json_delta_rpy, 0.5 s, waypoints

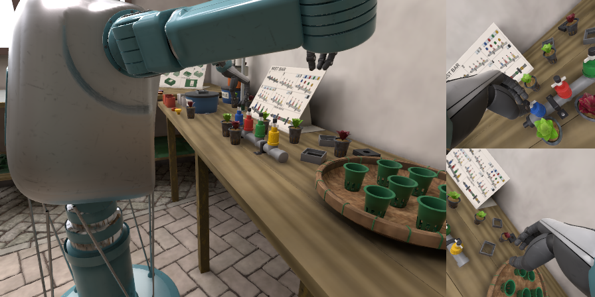R 520 -299 1052, 0 0 -100, 100 0 0, 26, tips 15 26 125, 23 67 125, 7 67 125. L 583 84 896, -4 -3 -100, -97 25 3, 11, tips 15 -34 124, 25 -60 126, 6 -60 125. Base. Camera -82 -720 1078, 56 76 -34, 81 -59 1

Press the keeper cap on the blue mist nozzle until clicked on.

{"right": {"position": {"x": -0.1, "y": -0.3, "z": 0.1}, "thumb": {"thumb_x": -0.1, "thumb_y": 0.1, "thumb_z": 0.0}, "index": {"index_x": 0.0, "index_y": 0.1, "index_z": 0.0}, "middle": {"middle_x": 0.0, "middle_y": 0.1, "middle_z": 0.0}}, "left": {"position": {"x": 22.4, "y": -5.3, "z": 8.5}, "rotation": {"roll": 3.9, "pitch": 5.2, "yaw": -0.4}, "grip": 0.19, "thumb": {"thumb_x": 0.1, "thumb_y": 3.6, "thumb_z": 0.0}, "index": {"index_x": -1.0, "index_y": -3.0, "index_z": 0.0}, "middle": {"middle_x": 0.0, "middle_y": -4.4, "middle_z": 0.5}}}
